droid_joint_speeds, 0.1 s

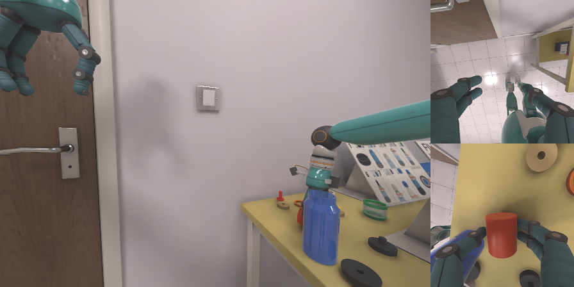R joints 78 65 -70 70 98 -73 80, 564 -347 39, 0 15 -99, 50 -86 -13, 49, tips 0 -34 146, 12 32 147, -12 32 147. L joints 108 67 -55 98 -72 113 -30, 456 212 359, 0 1 -100, 0 -100 -1, 69, tips 0 44 146, 12 -42 147, -12 -42 147. Torso joints 452. Base. Camera 196 -12 282, 99 -13 -7, -13 -99 0

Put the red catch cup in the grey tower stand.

[0.32, -0.21, -0.16, -0.07, -0.30, -0.34, -0.09, 0.75, 0.000, 0.065, -0.019, 0.000, -0.044, -0.009, 0.000, -0.055, -0.009, 0.00, 0.00, 0.00, 0.00, 0.00, 0.00, 0.00, 0.45, 0.000, 0.000, 0.000, 0.000, 0.000, 0.000, 0.000, 0.000, 0.000, 0.000, 0.000, 0.000, 0.00]
